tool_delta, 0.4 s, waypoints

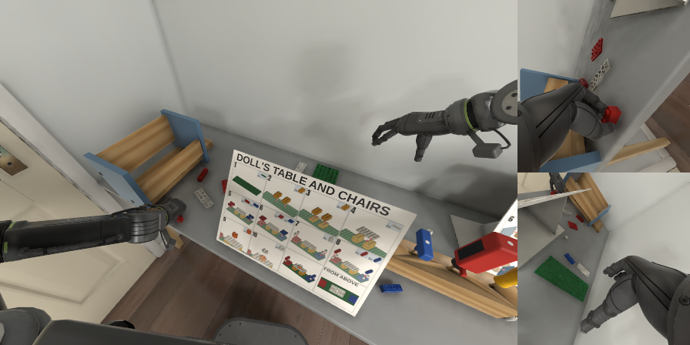R 335 296 354, 11 97 22, -79 -5 60, 81, tips 13 -11 103, 18 86 105, 4 90 105, -11 90 102, -23 85 87. L -282 569 326, -37 90 21, -48 0 -88, 11, tips 13 -25 105, 17 -49 106, 3 -48 106, -10 -44 102, -24 -43 92. Base. Camera 1345, 0 73 68, 100 0 0

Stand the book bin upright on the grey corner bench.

R500500500t499500500i500503499m500499500l500503499 L497496499513501527489t500487496i500508498m500505498r499501500l500500500 B500500500
